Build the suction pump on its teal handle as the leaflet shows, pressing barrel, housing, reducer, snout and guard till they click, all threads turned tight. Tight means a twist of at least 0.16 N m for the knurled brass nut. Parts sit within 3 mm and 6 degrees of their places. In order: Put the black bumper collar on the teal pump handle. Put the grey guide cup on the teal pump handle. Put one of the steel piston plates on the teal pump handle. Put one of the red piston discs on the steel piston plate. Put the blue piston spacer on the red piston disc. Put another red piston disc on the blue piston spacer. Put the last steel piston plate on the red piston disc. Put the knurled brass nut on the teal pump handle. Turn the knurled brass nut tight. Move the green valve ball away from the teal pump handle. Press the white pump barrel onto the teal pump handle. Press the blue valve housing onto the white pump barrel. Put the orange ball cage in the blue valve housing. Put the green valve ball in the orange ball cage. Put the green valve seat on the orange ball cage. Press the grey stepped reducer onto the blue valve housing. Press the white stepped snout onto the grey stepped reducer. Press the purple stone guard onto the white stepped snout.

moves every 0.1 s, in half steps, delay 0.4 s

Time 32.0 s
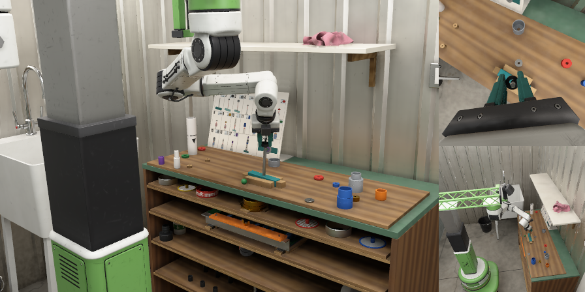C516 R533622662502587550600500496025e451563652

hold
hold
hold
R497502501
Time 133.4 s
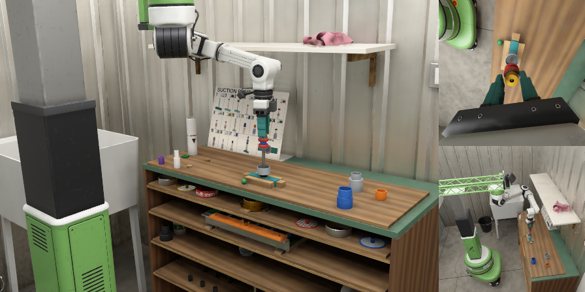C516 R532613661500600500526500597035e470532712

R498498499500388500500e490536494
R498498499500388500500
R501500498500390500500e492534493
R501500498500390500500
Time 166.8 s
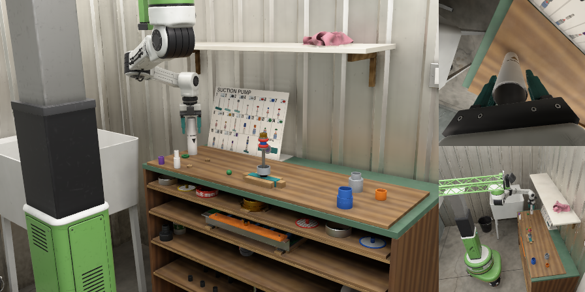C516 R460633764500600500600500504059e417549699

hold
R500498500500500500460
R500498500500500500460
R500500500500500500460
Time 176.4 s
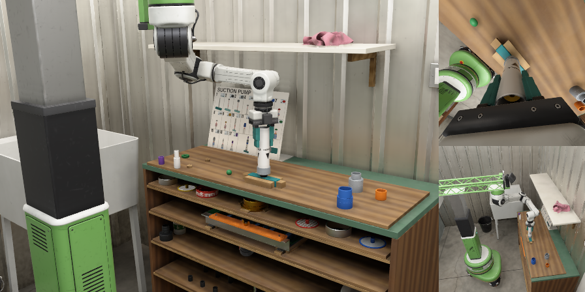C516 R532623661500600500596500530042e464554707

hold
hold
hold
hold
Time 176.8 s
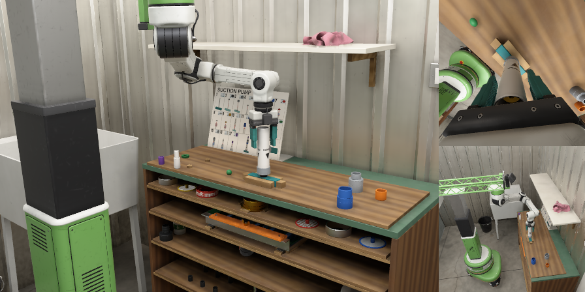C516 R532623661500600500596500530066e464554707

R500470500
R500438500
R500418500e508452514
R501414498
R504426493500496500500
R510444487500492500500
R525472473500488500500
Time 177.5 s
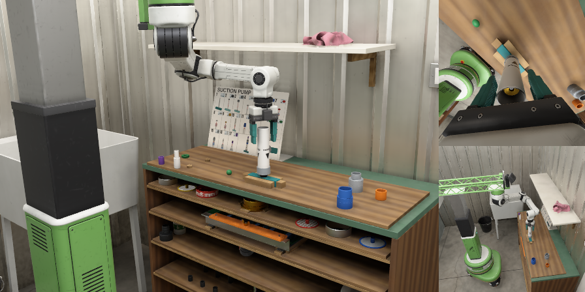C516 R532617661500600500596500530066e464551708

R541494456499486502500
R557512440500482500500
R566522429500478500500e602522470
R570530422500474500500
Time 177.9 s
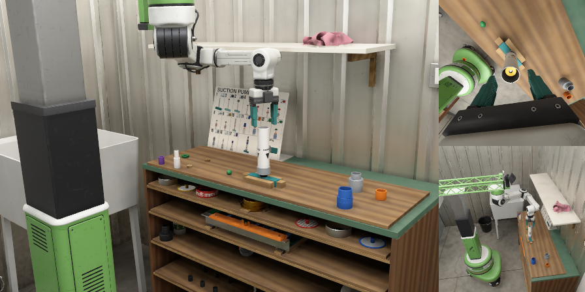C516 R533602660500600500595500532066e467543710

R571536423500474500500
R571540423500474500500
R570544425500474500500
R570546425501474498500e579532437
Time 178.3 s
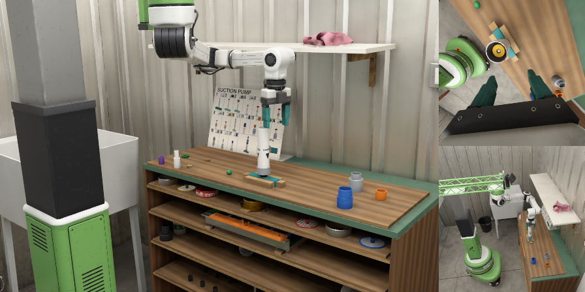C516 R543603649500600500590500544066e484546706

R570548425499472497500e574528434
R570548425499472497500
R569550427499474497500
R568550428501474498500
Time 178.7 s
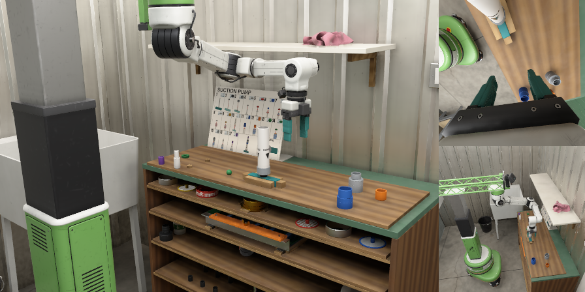C516 R558612633499600500580501560066e505554695

R567548430500476500500
R564544433498478499500e551514423
R557540440499478497500
R546538452499480497500
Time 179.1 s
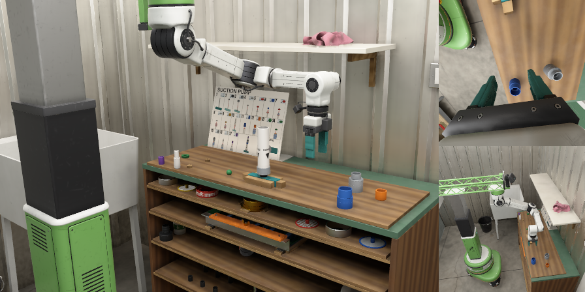C516 R573622617499600500566500575066e520560680

R533540466501486498500
R520538481501492498500
R508534493
R503520499
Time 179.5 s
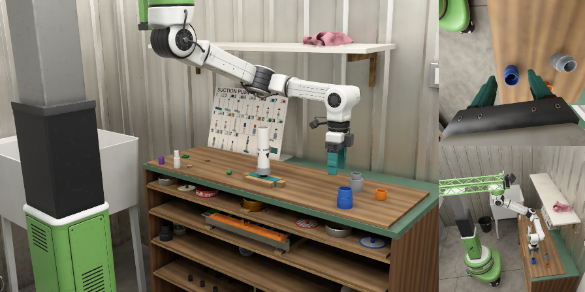C516 R586631603499600500553501585066e530564663

hold
R500498500498500499500
hold
hold
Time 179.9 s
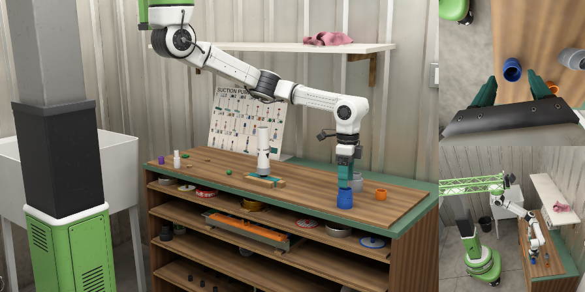C516 R590640598499600500546500589066e533567655

R497512501
R497526501
R497550501
R500564500
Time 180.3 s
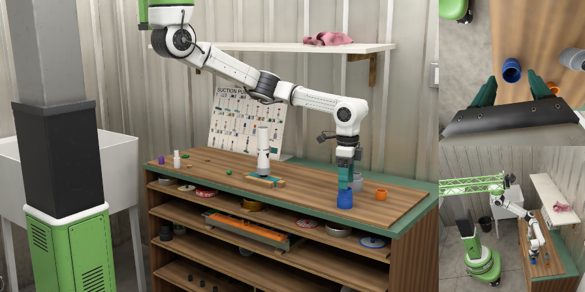C516 R591640598500600500546500589066e533568656

R500560500e496518482
R500542500
R500520500
hold
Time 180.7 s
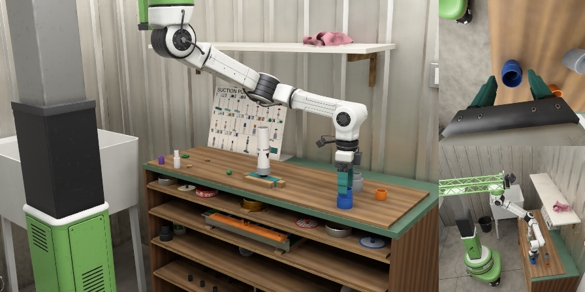C516 R590646598500600500546500589066e532570654

hold
R500500500500500500460
R500500500500500500460
R500498500500500500460
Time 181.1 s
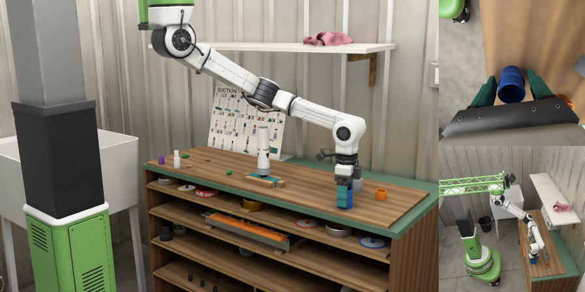C516 R590655599500600500546500589066e531573651

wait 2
R498500499500500500460
R498500499500500500460
R500500500500500500490
R499496502500500500490
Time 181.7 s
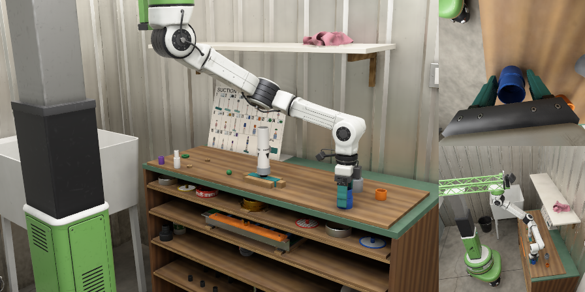C516 R590655599500600500546500589058e531573651

R495472504500500500490
R490444510
R475428527
R458424545
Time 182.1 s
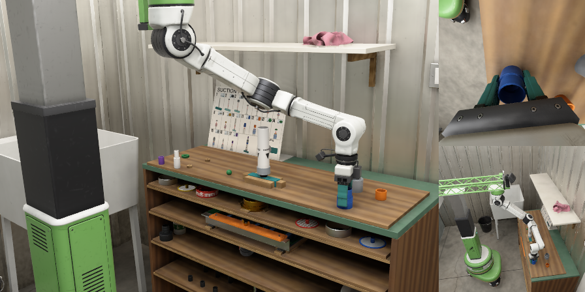C516 R590655599500600500546500589049e531573651

R447422557e465472581
R443422560e463468580
R443422560
R443422560
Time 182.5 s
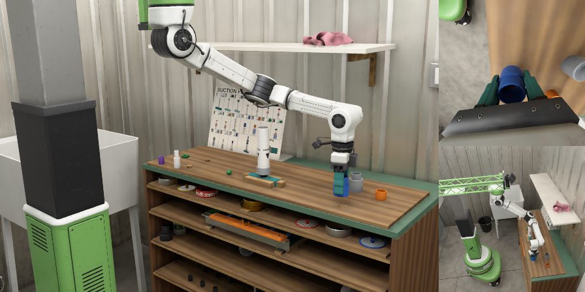C516 R587644603500600500546500589049e529571658

R444422562
R442422561
R442422561e449462561
R442422561e449458558
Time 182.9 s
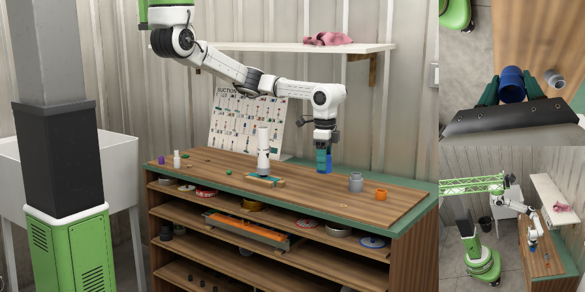C516 R575628615500600500546500589049e521565675

R442424561e443460555
R442424561e440458553
R441426563e438432557
R437430566e430430554
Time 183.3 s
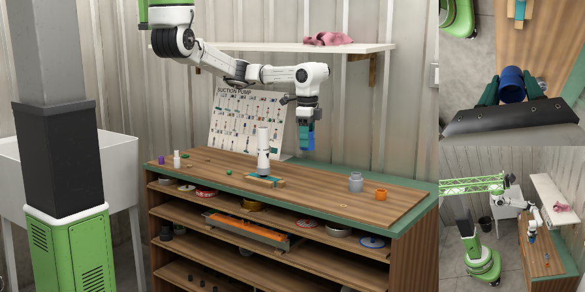C516 R563612628500600500546500589049e510559689

R435438569e419446546
R435446569
R439458567e408466533
R443474560e413450527
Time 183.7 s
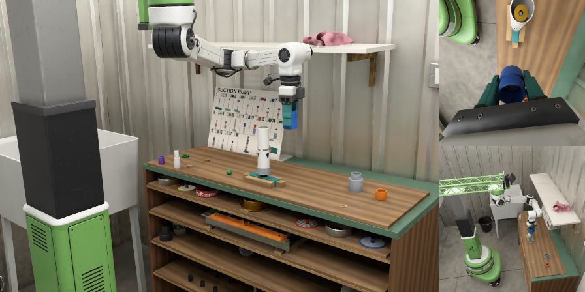C516 R551596641500600500546500589049e498549700

R453492549e425458519
R466506536e441486510
R481520521
R493526508
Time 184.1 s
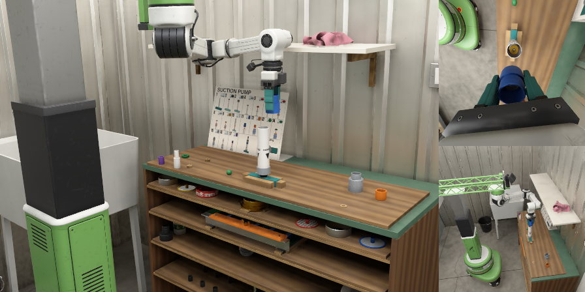C516 R538586655500600500546500589049e479539709

R499520502
hold
hold
hold
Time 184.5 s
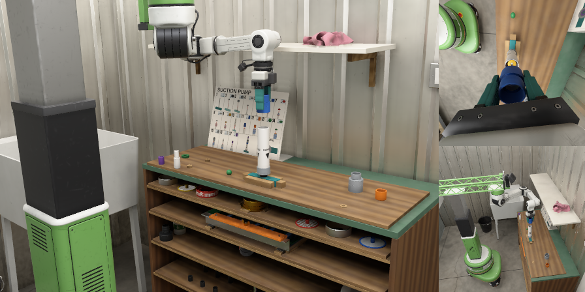C516 R531589661500600500546501589049e467535712

R499514497
R499530497
R499542497
R501542498
R500538500
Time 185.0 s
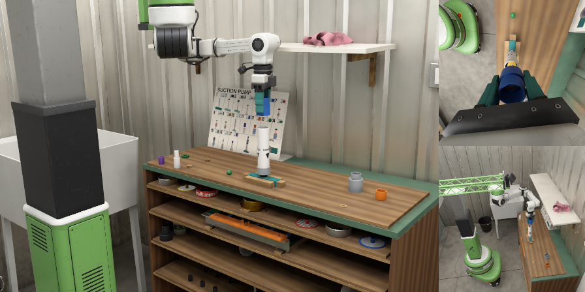C516 R531590661500600500546500589049e466537711

R500534500
R498530499
R500526500
R500524500
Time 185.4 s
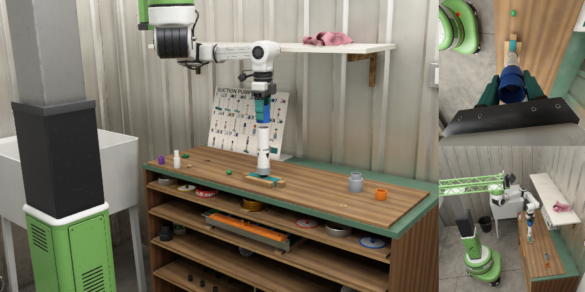C516 R531598661500600500546501589049e466542711

R500522500
R498520499
R498520499
R500524500
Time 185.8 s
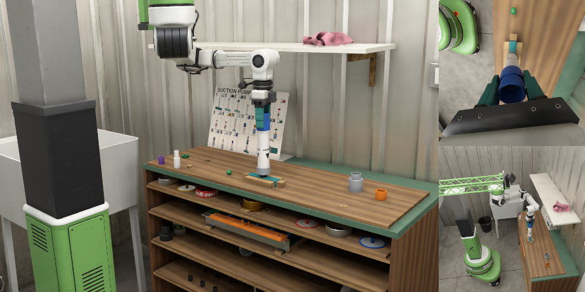C516 R531605661500600500546500589049e465546710

R500528500
hold
hold
R498516499e500502500
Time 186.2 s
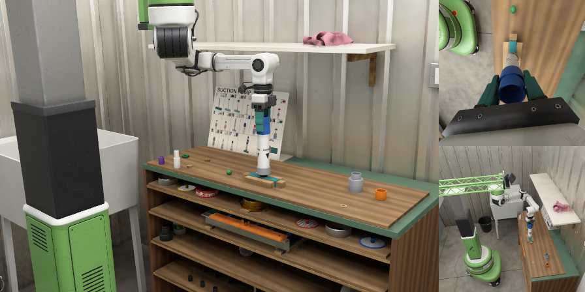C516 R531608661500600500546500589049e464548709

R498504499
R498494499
R499484497
R501482498
hold
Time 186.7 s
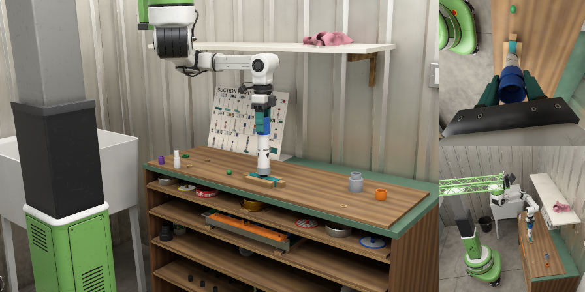C516 R531608661500600500546500589049e464547709

hold
hold
R500508500
R500516500
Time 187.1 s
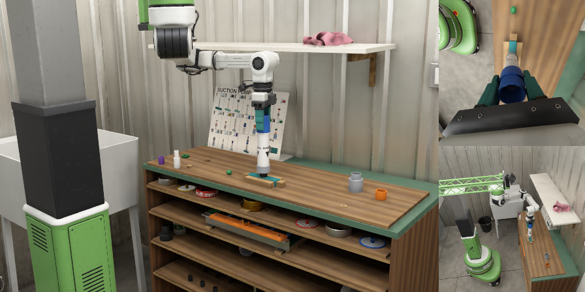C516 R531606661500600500546500589049e465546710

R498514499
hold
hold
hold
R500502500500500500514
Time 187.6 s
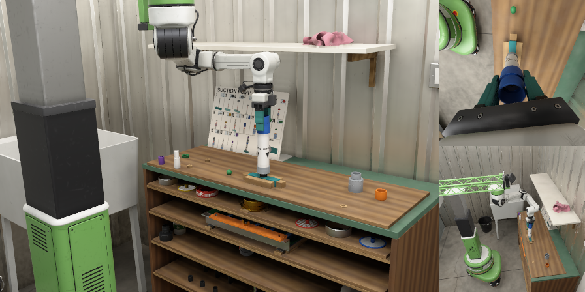C516 R531607661500600500546500589049e465547710

hold
hold
hold
hold
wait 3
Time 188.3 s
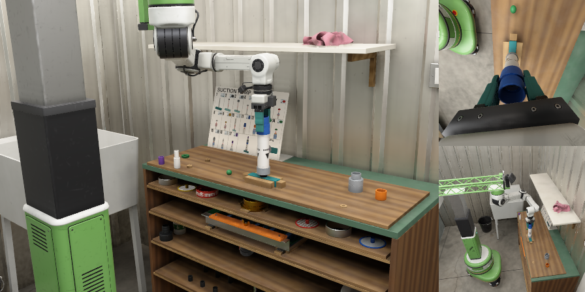C516 R531608661500600500546500589050e464547709

R500474500
R500450500
R500434500
R500434500e510458506
R500442500
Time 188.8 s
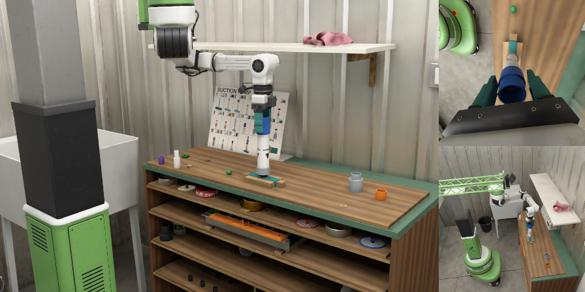C516 R531608661500600500546500589063e464547709

R498456499
R500476500
R500490500
hold
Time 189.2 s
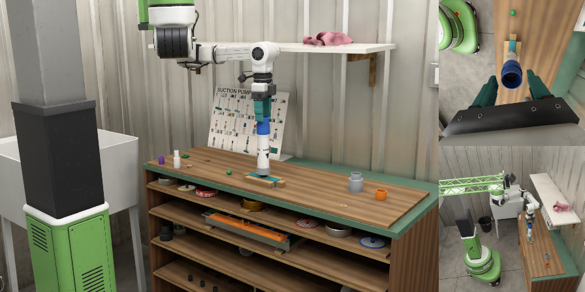C516 R531596661500600500546500589063e466541711

hold
hold
B500496500
B500485500
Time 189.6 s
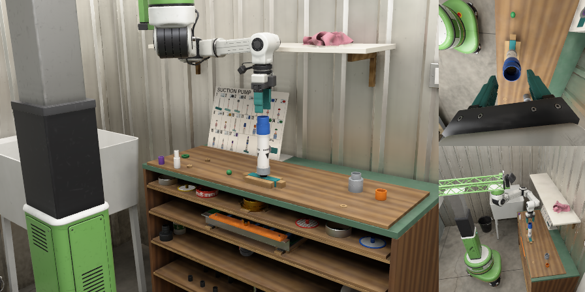C516 R531590661500600500546500589063e466537711

B500471500
B500461500
R501500498 B500457501
B500460501
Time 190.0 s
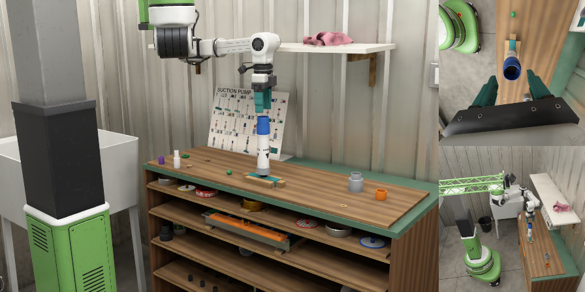C516 R532590660500600500546500589063e467537711

B500468500
B500481500
hold
hold
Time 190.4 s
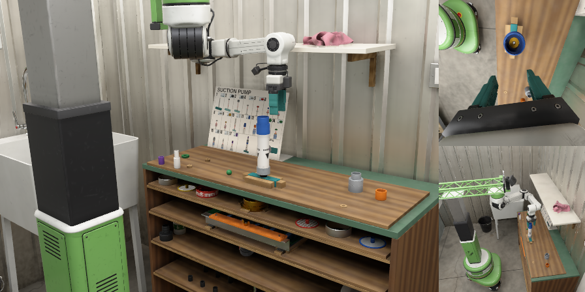C516 R545590648500600500546500589063e478537700

hold
hold
hold
R505502496500500500489
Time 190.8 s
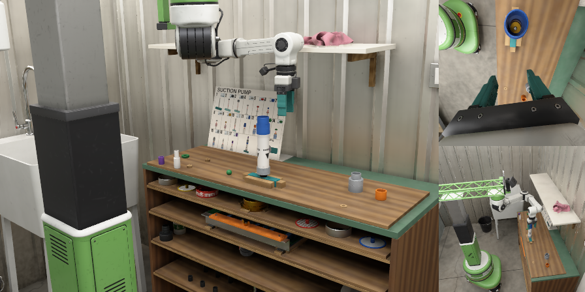C516 R549590644500600500546500589063e484537694

R525518477500496500500
R545536457500494500500
R561550441500492500500
R570556434500490500500
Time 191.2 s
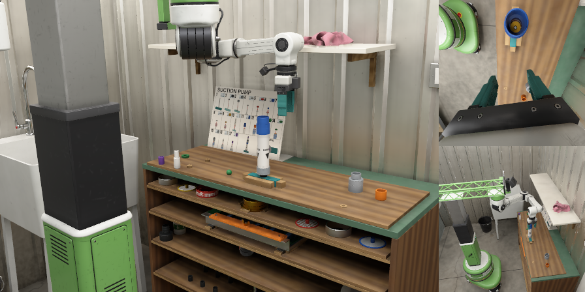C516 R550590644500600500546500589063e484537694

R575558432500490500500e600536462
R579558439501490498500e594532457
R583558448501490498500e584534454
R585560452499490497500e578536448
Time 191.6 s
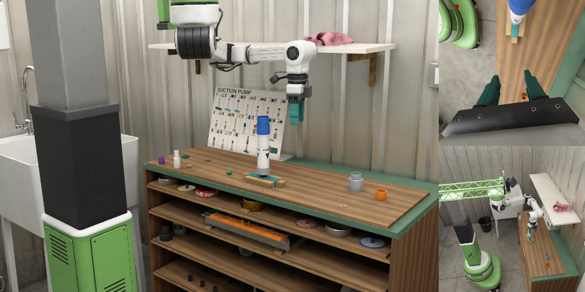C516 R560598635500600500542500591052e497542692

R590560459498490499500e574530448
R592560465500490500500
R594560473501490498500
R596558477499490497500
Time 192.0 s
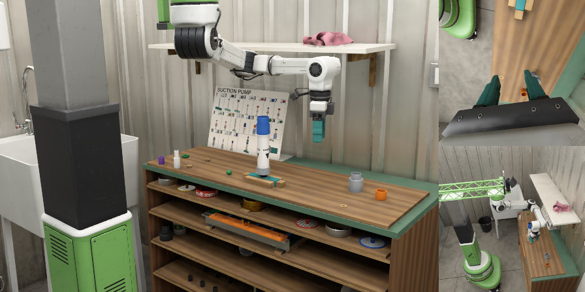C516 R576611623499600500535500594052e516549683

R597558484499488497500
R597556487501490498500
R591552490501490498500e556508430
R584546495499492497500
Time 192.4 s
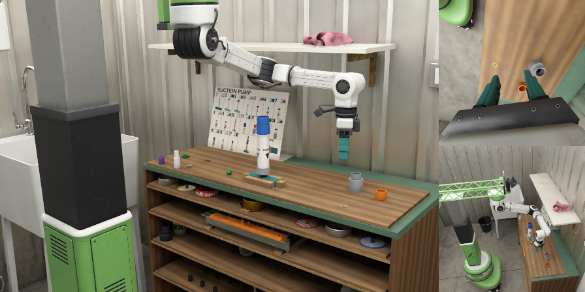C516 R595623615499600500528500596052e532556671

R567544499499492497500
R548544500501494498500
R530540501
R513532501
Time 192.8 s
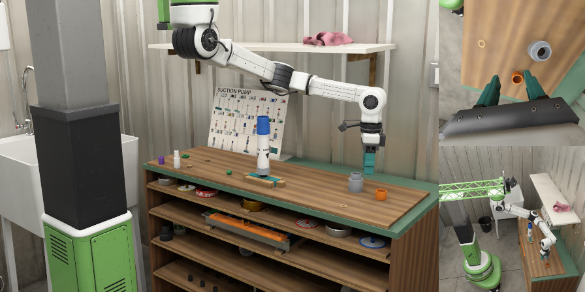C516 R614635613499600500521500598052e544560656

R503518502
R502506501
R502500501
hold
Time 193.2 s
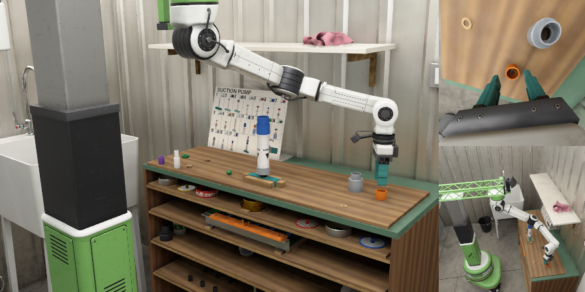C516 R623644612499600500518500598052e551562644

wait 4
R501500498
hold
hold
hold
R500510500
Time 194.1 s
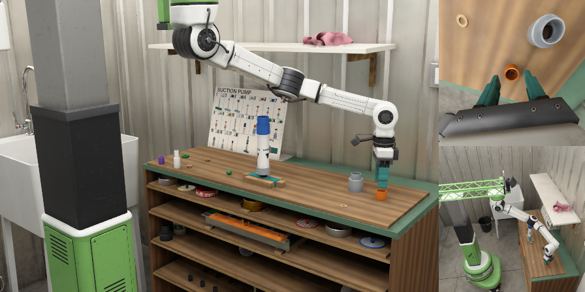C516 R624646612500600500518500598052e551563643

R500522500
R500528500
R500526500
R500516500
R498506499
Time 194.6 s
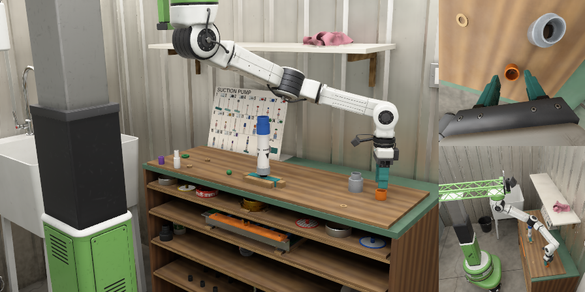C516 R624647612500600500518500598052e551564642

hold
hold
hold
R500498500498500499460
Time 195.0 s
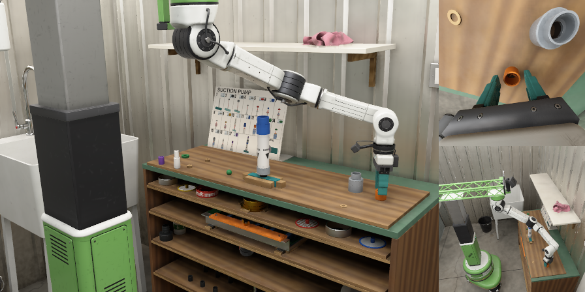C516 R624652612500600500518500598052e551566640

R500498500498500499460
R500500500500500500460
hold
R500500500500500500460
R500498500500500500464
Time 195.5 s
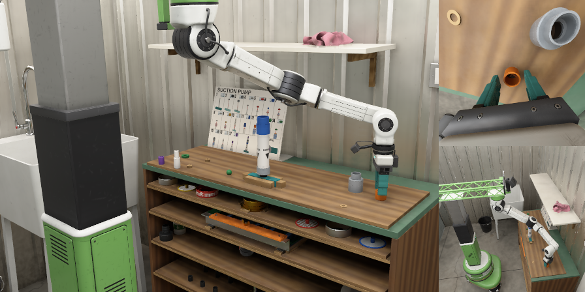C516 R624652612500600500518500598052e551566640

hold
hold
R496488500
R490470501
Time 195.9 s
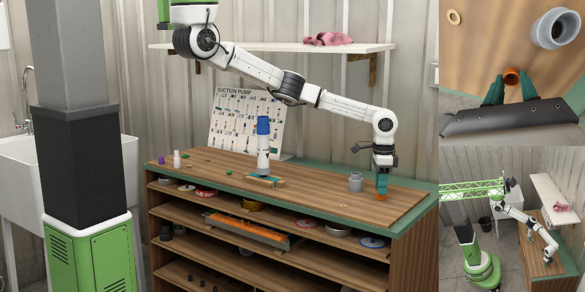C516 R624652612500600500518500598035e551566640

R476454505e486480545
R454448508
R431442511
R417436512499498502500
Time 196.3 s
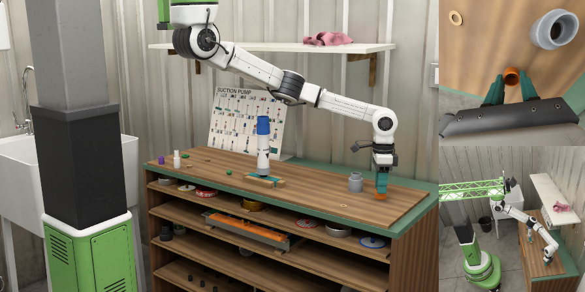C516 R623650612500600500518500598034e551566641

R409434515
R406432515e442478573
R405434517e440474569
R407432518e442474561
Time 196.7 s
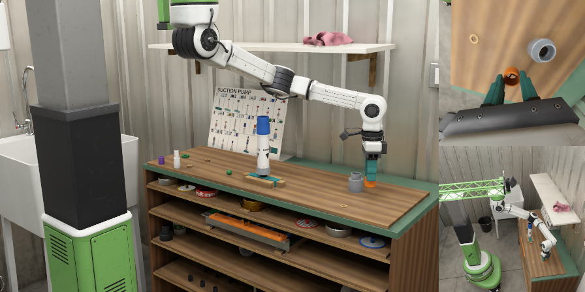C516 R613639614501600500518500598034e545563653

R408432519499498502500e441474556
R409430522
R410428525501498503500
R415426528501498503500
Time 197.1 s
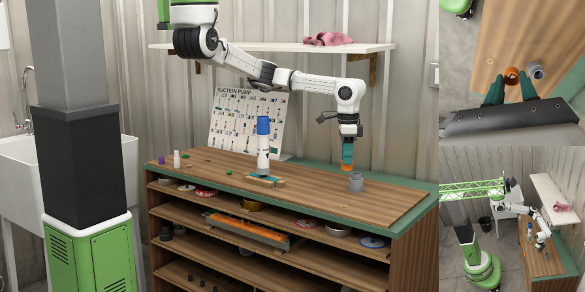C516 R594625617501600500517500599034e532559669

R421424533499496502500
R427420539e433456540
R432418546500496500500
R439418555
